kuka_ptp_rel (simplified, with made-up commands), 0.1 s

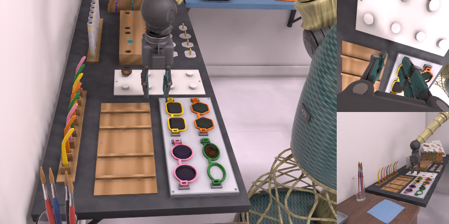R joints 153 15 29 117 -33 -49 134, 616 -86 57, -1 1 -100, -100 0 1, 42. Torso joints 422. Camera 695 738 640, -11 -77 -63, -99 9 6

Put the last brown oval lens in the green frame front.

PTP_REL {A1 -0.27, A2 1.40, A3 -1.29, A4 -0.85, A5 -0.86, A6 -0.68, A7 -1.32}
